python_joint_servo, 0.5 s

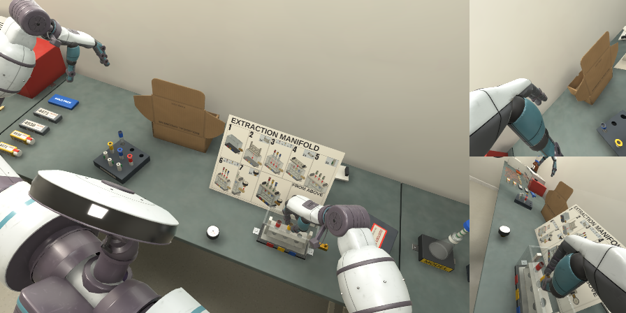R joints 115 70 -73 120 105 -60 -25, 633 -217 127, 5 5 -100, 33 94 7, 1, tips 22 43 153, 24 73 155, 9 56 79. L joints 34 77 46 107 82 -99 8, 547 638 321, 0 0 -100, -100 0 0, 119, tips 21 14 152, 30 -130 154, 6 -130 154. Torso joints 283. Camera 39 -313 1063, 56 33 -76, 61 -78 11
right.servo_j([2.002, 1.228, -1.268, 2.089, 1.835, -1.039, -0.445])
right.gripper.move(0.001)
right.move_thumb(0.022, 0.043, 0.153)
right.move_index(0.024, 0.073, 0.155)
right.move_middle(0.009, 0.056, 0.079)
left.servo_j([0.601, 1.347, 0.799, 1.870, 1.436, -1.729, 0.137])
left.gripper.move(0.119)
left.move_thumb(0.021, 0.014, 0.152)
left.move_index(0.030, -0.130, 0.154)
left.move_middle(0.006, -0.130, 0.154)
torso.move(0.283)

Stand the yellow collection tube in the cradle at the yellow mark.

right.servo_j([1.991, 1.230, -1.271, 2.091, 1.827, -1.029, -0.448])
right.gripper.move(0.000)
right.move_thumb(0.023, 0.048, 0.152)
right.move_index(0.025, 0.068, 0.154)
